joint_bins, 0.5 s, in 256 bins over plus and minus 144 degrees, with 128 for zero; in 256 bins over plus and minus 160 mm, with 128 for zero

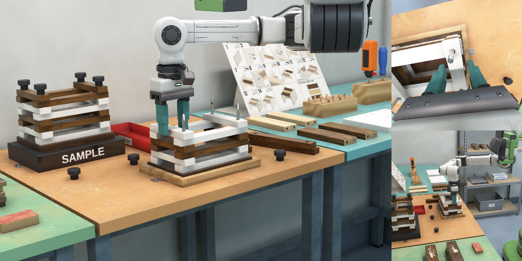R joints 38 83 -90 105 -97 92 -120, 750 114 923, 0 0 -100, -12 99 0, 48. Torso joints 386. Base. Camera -577 856 1280, 83 -50 -23, -52 -85 -3

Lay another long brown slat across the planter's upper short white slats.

129 130 130 128 130 129 129 130 128 128 128 128
